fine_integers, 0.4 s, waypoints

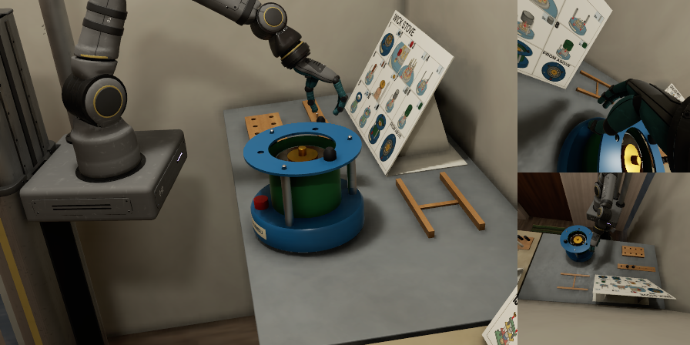R 516 104 197, 0 -1 -100, 97 -24 0, 35, tips 13 16 104, 20 63 105, 6 63 105. Base. Camera 609 -1187 734, -17 87 -46, 99 14 -10
51619,10444,19708,24678,19382,-127,3457,1287,1583,10434,1993,6264,10530,562,6335,10514,0,0,0

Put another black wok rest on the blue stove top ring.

50232,26379,13733,22314,22162,-14,3528,1298,1556,10435,1981,6225,10531,484,6387,10516,-20,8,0
